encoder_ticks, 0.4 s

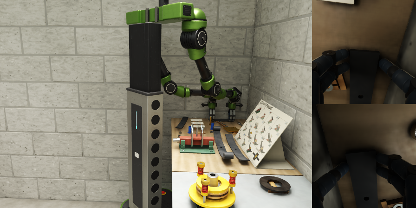R joints -8 27 56 32 -57 125, 661 -93 857, 0 0 -100, -62 -78 0, 42, tips 0 -33 146, 12 26 147, -12 26 147. L joints -33 18 71 -39 -85 -94, 539 7 857, 0 -1 -100, 63 78 -1, 46, tips 0 32 145, 12 -32 147, -12 -30 147. Torso joints 731. Base. Camera -985 -1300 1435, 58 78 -23, 80 -59 1
1960,2358,2689,2411,1402,3471,42,0,-33,146,12,26,147,-12,26,147,1675,2252,2852,1600,1083,981,46,0,32,145,12,-32,147,-12,-30,147,731,0,0,2048

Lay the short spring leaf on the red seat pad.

1957,2365,2676,2401,1401,3477,0,0,8,127,12,-5,134,-12,-4,134,1678,2252,2846,1608,1087,980,14,0,9,137,12,-14,142,-12,-11,141,730,0,0,2048
